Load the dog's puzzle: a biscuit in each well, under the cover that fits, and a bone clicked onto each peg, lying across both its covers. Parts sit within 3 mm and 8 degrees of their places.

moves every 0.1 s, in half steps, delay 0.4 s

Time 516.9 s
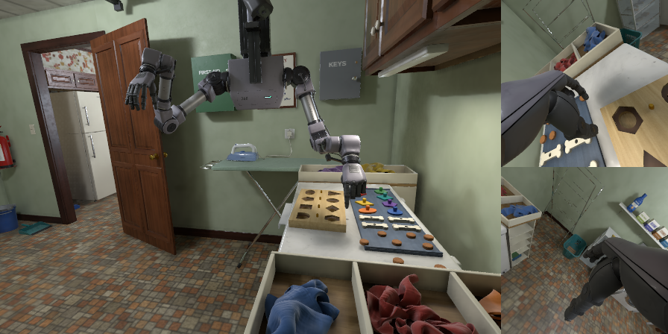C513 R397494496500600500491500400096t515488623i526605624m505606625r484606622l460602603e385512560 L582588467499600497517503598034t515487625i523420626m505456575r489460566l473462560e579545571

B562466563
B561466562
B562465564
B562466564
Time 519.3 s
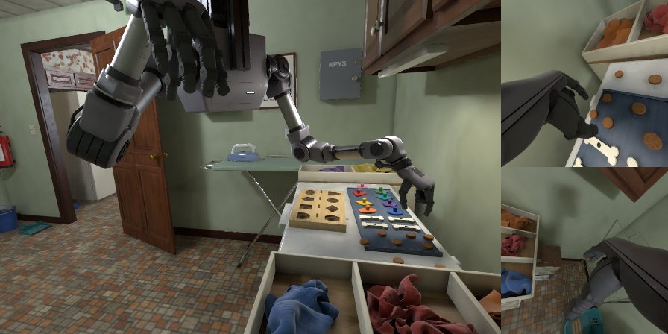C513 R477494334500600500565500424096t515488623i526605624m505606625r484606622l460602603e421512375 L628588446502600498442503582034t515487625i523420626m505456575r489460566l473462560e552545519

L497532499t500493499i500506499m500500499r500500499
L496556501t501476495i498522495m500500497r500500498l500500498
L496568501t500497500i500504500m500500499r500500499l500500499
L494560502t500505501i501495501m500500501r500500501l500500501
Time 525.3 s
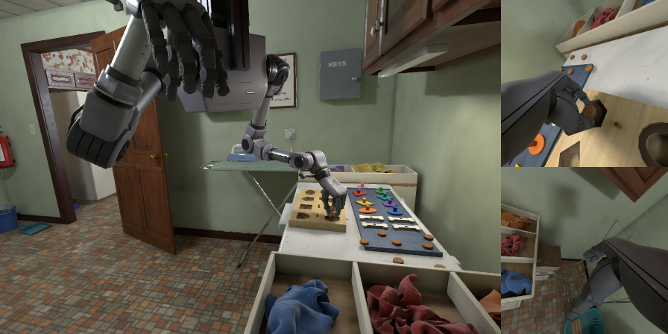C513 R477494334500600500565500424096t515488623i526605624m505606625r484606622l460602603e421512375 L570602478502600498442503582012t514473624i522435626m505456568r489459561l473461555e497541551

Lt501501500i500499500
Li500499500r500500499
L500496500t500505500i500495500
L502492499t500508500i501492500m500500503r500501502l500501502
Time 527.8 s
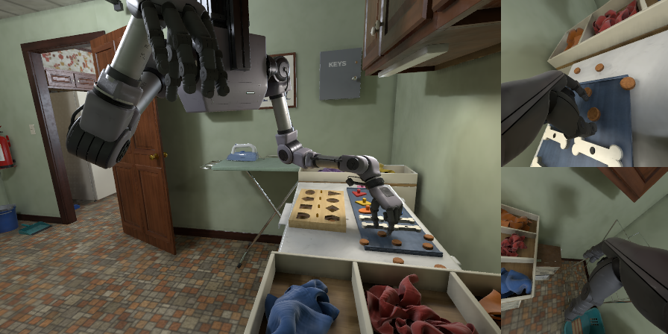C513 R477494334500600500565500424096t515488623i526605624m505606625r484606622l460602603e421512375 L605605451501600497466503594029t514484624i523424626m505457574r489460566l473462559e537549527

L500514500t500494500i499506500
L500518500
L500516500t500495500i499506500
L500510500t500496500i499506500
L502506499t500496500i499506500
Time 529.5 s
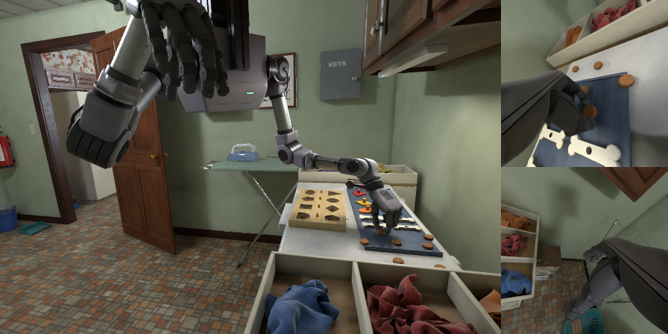C513 R477494334500600500565500424096t515488623i526605624m505606625r484606622l460602603e421512375 L605605451501600497466503594013t515475624i522437626m505456571r489460562l473462556e537549528

L389498564501514502500
L390500563501514502500
L388502562501514502500
L389502561498514501500
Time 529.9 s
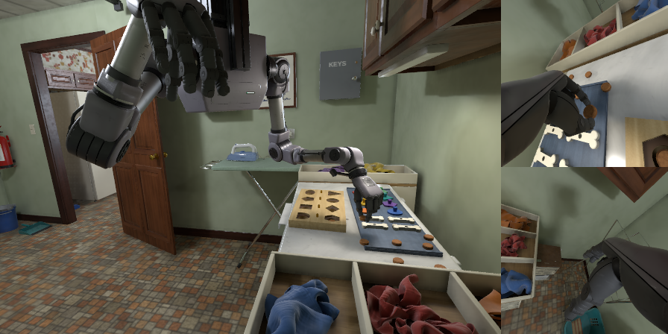C513 R477494334500600500565500424096t515488623i526605624m505606625r484606622l460602603e421512375 L586597462502600497473504596013t515475624i522437626m505456568r488459560l473461555e523547543

L395504559498512501500
L401508558501512502500
L425516542501510502500
L453522526501506502500
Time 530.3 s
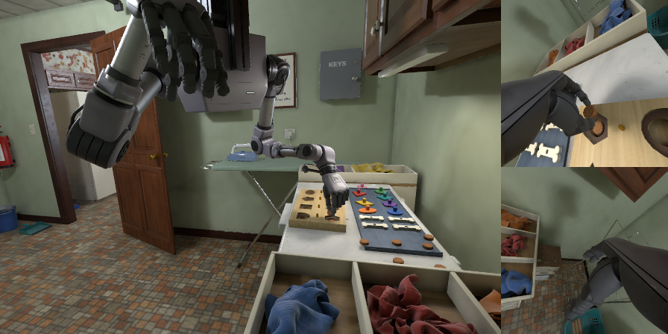C513 R477494334500600500565500424096t515488623i526605624m505606625r484606622l460602603e421512375 L562597475501600497484503599013t515475624i522437626m505456568r488459560l473461554e502540557

L477520513
L493514504
L500508500
hold
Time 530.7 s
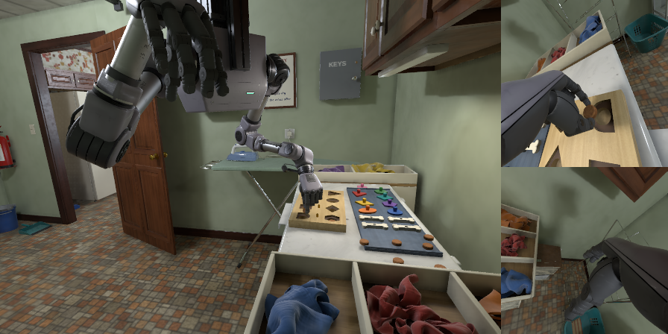C513 R477494334500600500565500424096t515488623i526605624m505606625r484606622l460602603e421512375 L545601485501600497491503600013t515475624i522437626m505456568r488459560l473461554e487531562

hold
hold
hold
L501504497497502499500t500498500i500503499
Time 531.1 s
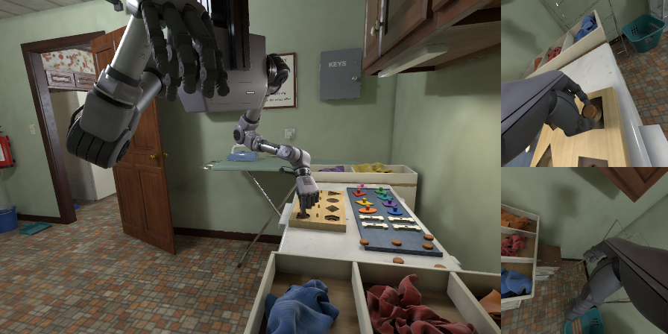C513 R477494334500600500565500424096t515488623i526605624m505606625r484606622l460602603e421512375 L544603486500600497491503600013t515475624i522437626m505456568r488459560l473461554e487531562

L501508494t500501500i500501500
L499508496500500500500i500499500
L499506498
Lt500501500i500498500
hold
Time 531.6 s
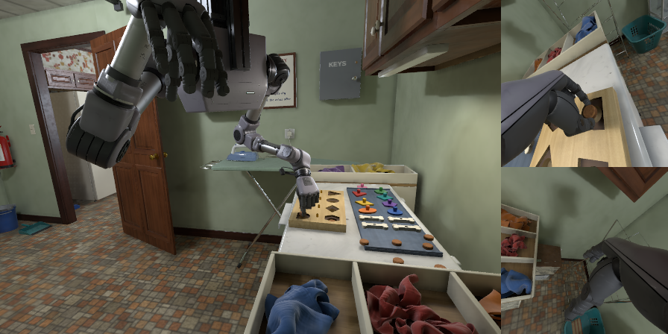C513 R477494334500600500565500424096t515488623i526605624m505606625r484606622l460602603e421512375 L544603485501600496492504600014t514476624i522437626m505456568r488459560l473461554e487531562

L500496500t500505500i500495500
L502490499t500508500i501490500m500500503r500501503l500501502
L506478494500504500500t501509500i501489499m500500505r500501504l500501504
L516470480500508500500t501505500i501493499m500500505r500501504
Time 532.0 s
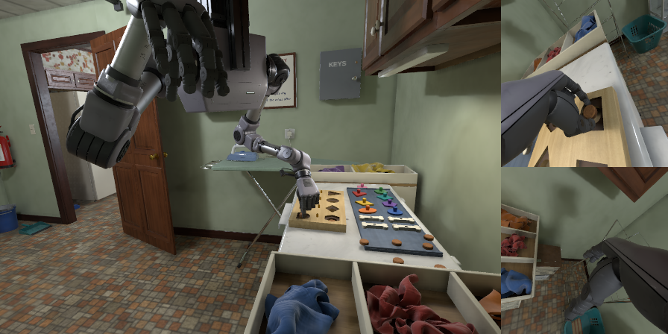C513 R477494334500600500565500424096t515488623i526605624m505606625r484606622l460602603e421512375 L544604485501600497491503600016t514477624i522435626m505456568r488459560l473461554e487531561

L542474451500520500500t500501500m500500504r500500503l500500503
L566484423500532500500t500499500
L583492407500540500500t500498500
L585496401500542500500t500499500r500500501
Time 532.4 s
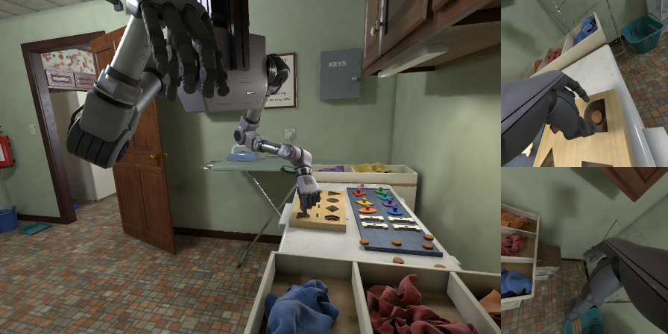C513 R477494334500600500565500424096t515488623i526605624m505606625r484606622l460602603e421512375 L546600483501600497494503600030t515485624i523424625m505457572r489460564l473462558e489532561

L587498400500542500500
L587498400500542500500
L587504402500542500500
L578510411500538500500
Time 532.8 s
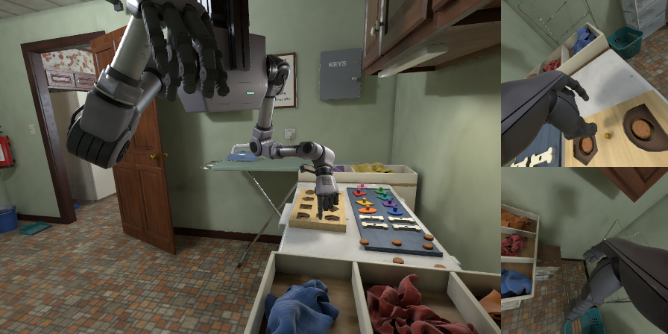C513 R477494334500600500565500424096t515488623i526605624m505606625r484606622l460602603e421512375 L562598464500600497522503597029t515484624i523423625m505457574r489460566l473462559e513547545

L555522435500528500500
L531532463500516500500
L512532485
L504518495
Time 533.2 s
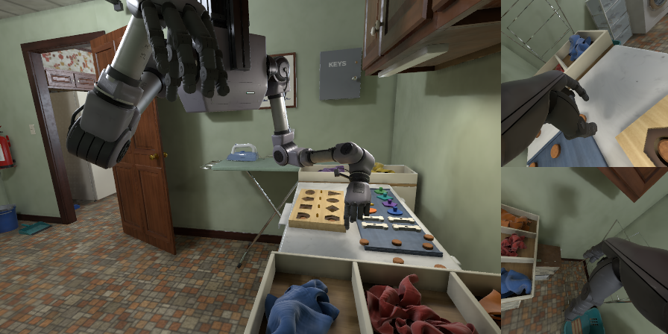C513 R477494334500600500565500424096t515488623i526605624m505606625r484606622l460602603e421512375 L580599443498600497551503586029t515484624i523423625m505457574r489460566l473462559e537550517

L500510500
hold
hold
hold
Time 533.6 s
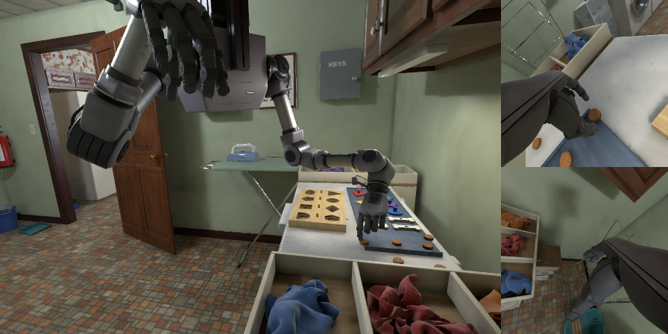C513 R477494334500600500565500424096t515488623i526605624m505606625r484606622l460602603e421512375 L584605438498600498558503582029t515484624i523423625m505457574r489460566l473462559e542548509

hold
L500506500t500497500i500503500
L500514500t500495500i500504500
L500518500
L500518500t500496500i500504500
L500512500t500496500i500504500
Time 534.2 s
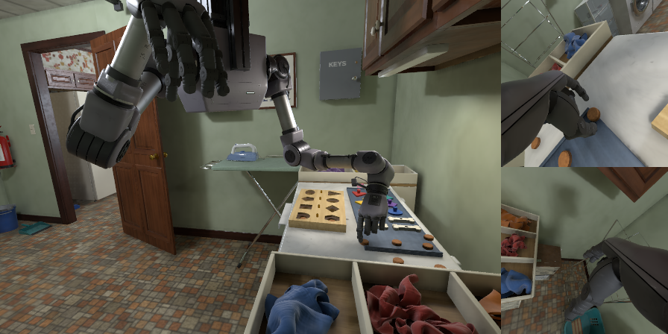C513 R477494334500600500565500424096t515488623i526605624m505606625r484606622l460602603e421512375 L584605438498600497557503582029t515484624i523423625m505457574r489460566l473462559e542548509

Li500504500
Lt500496500i500504500
Lt500496500i500504500
Lt500496500i500504500
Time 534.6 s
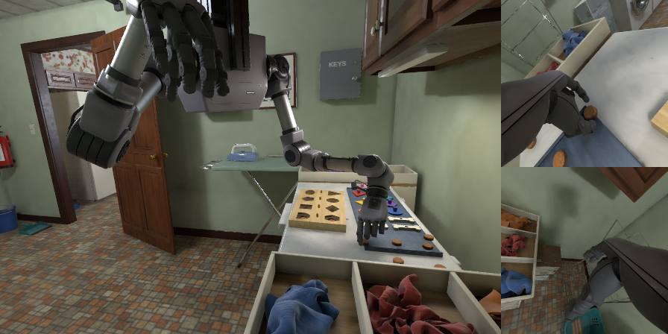C513 R477494334500600500565500424096t515488623i526605624m505606625r484606622l460602603e421512375 L584609438498600497557503582021t515479624i523428625m505457574r489460566l473462559e542548508

Lt500496500i500504500
Lt500500499i500499500
Lt501496499i500504499m500500499r500500499l500500499
Lm500500497r500500497l500500497
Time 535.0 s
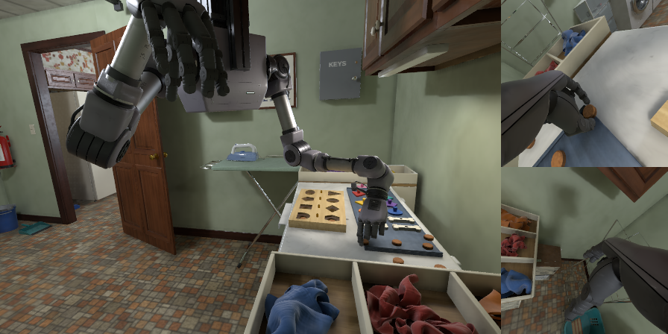C513 R477494334500600500565500424096t515488623i526605624m505606625r484606622l460602603e421512375 L584609438498600497557503582014t515475624i522433625m505457574r489460566l473462559e542548508

L502498499
L500484500t500496499m500500497r500500497
L500464507499498498500m500500497r500500497l500499498
L498450533500490500500i500504499m500500497
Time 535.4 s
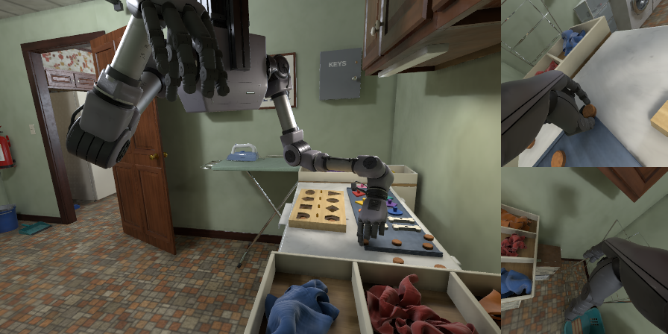C513 R477494334500600500565500424096t515488623i526605624m505606625r484606622l460602603e421512375 L584609438498600497557503582013t515473624i522434625m505457574r489460566l473462559e542548508

L493448562500482500500m500500497r500499498l500499498
L488466591500476500500
L487486611501470502500
L487498619499466503500
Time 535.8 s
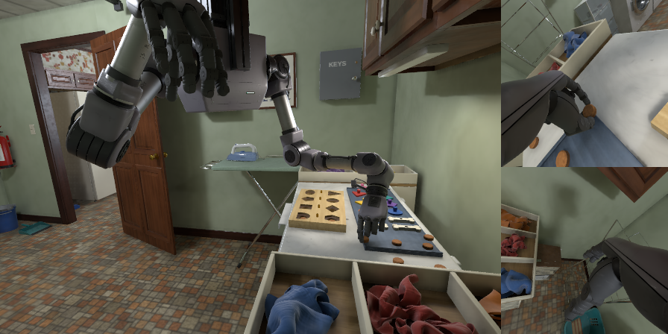C513 R477494334500600500565500424096t515488623i526605624m505606625r484606622l460602603e421512375 L584604439499600497556503583012t515473624i522434625m505457570r489460562l473462556e541549514

L486500621498466501500
L487500619500468500500
L488502616500468500500
L486506610498468501500
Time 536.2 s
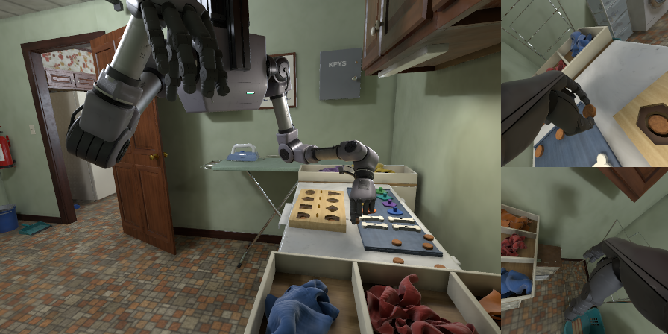C513 R477494334500600500565500424096t515488623i526605624m505606625r484606622l460602603e420512375 L582597460500600497538503592012t515473624i522434625m505457567r488459560l473461554e539545545

L488510601498472501500
L493516569500480500500
L496520541500488500500
L497518517
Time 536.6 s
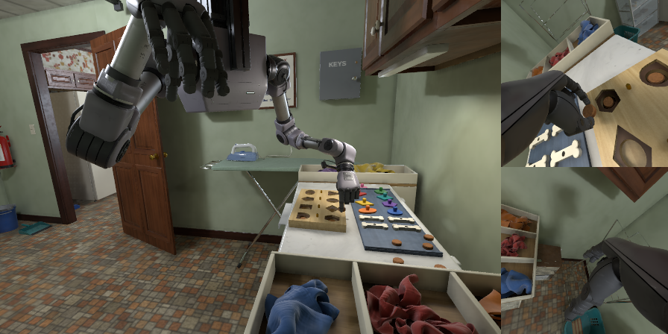C513 R477494334500600500565500424096t515488623i526605624m505606625r484606622l460602603e420512375 L579598486500600497513503599012t515473624i522434625m505457567r488459560l473461554e542523578

L499514506
L500508500
hold
hold
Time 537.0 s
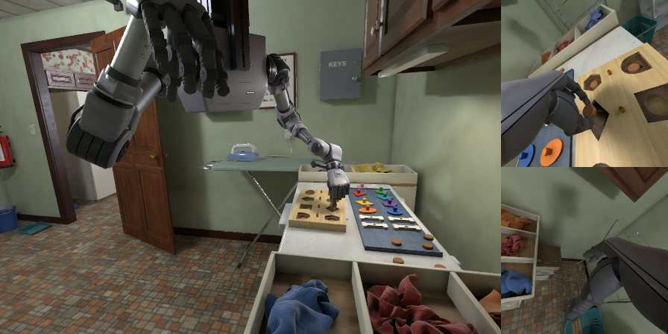C513 R477494334500600500565500424096t515488623i526605624m505606625r484606622l460602603e420512375 L578601500500600497500503600012t515473624i522434625m505457567r488459560l473461554e542514586

hold
hold
L500508500t501498500i500502500
L501516502500498500500t500499500i500501500
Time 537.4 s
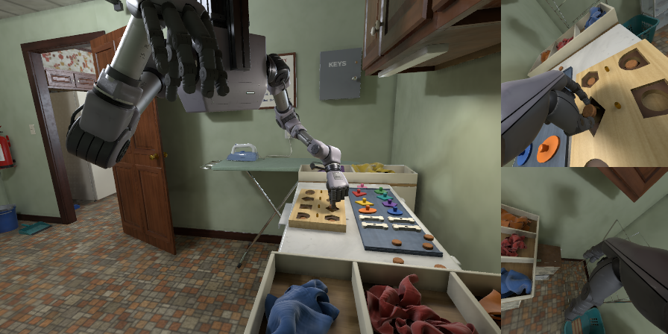C513 R477494334500600500565500424096t515488623i526605624m505606625r484606622l460602603e421512375 L578603500500600497500503600012t515473624i522434625m505457567r488459560l473461554e541515585

L501512502t500501500i500499500
L501506502
Lt500501500i500499500
Lt500502500i500498500
L500496500t500505500i500495500
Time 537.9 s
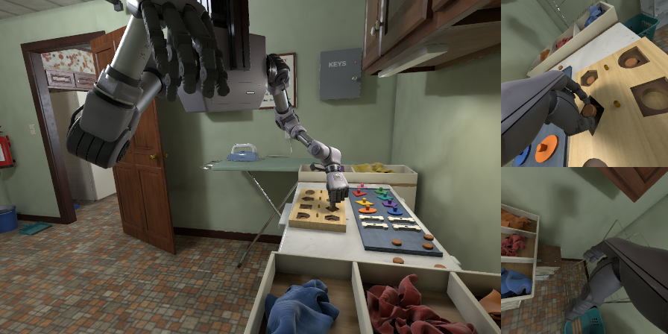C513 R477494334500600500565500424096t515488623i526605624m505606625r484606622l460602603e421512375 L578605500500600497499503600013t515474624i522434626m505457567r488459560l473461554e540517584

L499490498t500508500i501492500m500500503r500501503l500501503
L504478495t500507500m500500505r500501504l500501504
L515468486i500495500m500500506r500501504l500501504
L543470460500498500500r500500503
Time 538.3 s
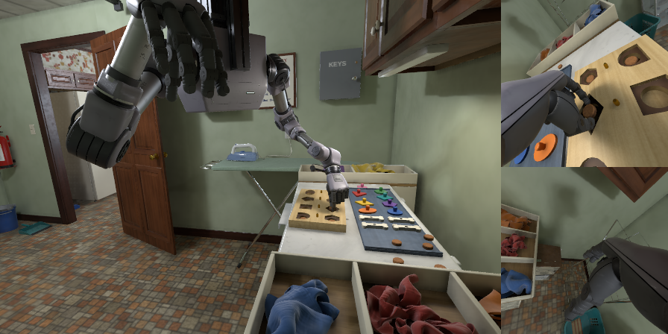C513 R477494334500600500565500424096t515488623i526605624m505606625r484606622l460602603e421512375 L578605500500600497499503600016t515475624i522432626m505457567r488459560l473461554e540517584

L570478432t500501500l500500502
L585486418500496500500m500500501
L590494415r500500501
L587500414501496497500
